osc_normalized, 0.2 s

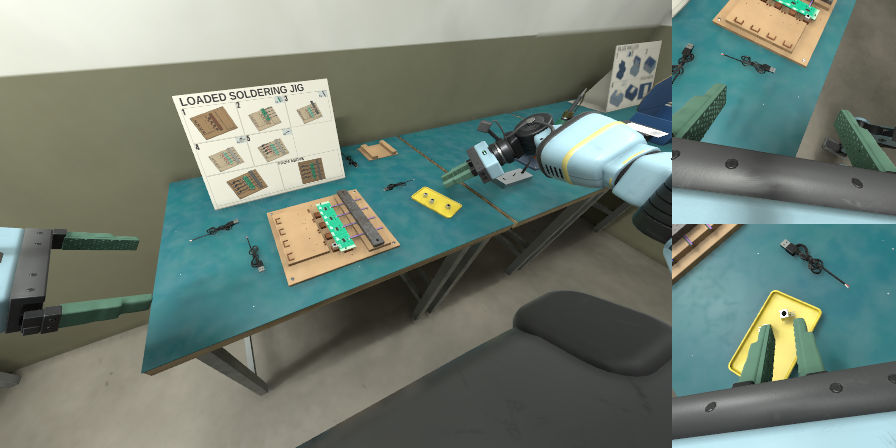R 589 -536 69, 37 61 -70, 85 -52 0, 21. L 479 165 179, 21 -74 -64, -96 -27 0, 110. Base. Head -23 46. Camera 214 -31 448, 64 -27 -72, -38 -92 0

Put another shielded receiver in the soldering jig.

[0.060, 0.108, -0.094, -0.003, 0.001, -0.012, 0.66, 0.000, 0.000, 0.000, 0.000, 0.000, 0.000, -1.00, 0.000, 0.000, 0.000, 0.000, 0.000]
